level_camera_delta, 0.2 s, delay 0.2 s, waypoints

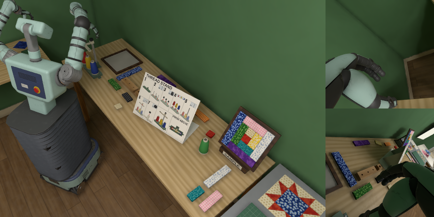R -497 960 1641, 1 100 1, 85 -1 -53, 66, tips 13 0 105, 20 78 105, 5 79 106. L -1047 982 1871, -2 100 -1, -36 -2 -93, 40, tips 13 -13 105, 20 -65 105, 6 -66 105. Base. Camera 1287, 0 72 69, 100 -1 0

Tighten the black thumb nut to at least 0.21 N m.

R505496489499500500499t500500500i500500500m500500500 L499500500500500500501t500500500i500500500m500500500 B500500500
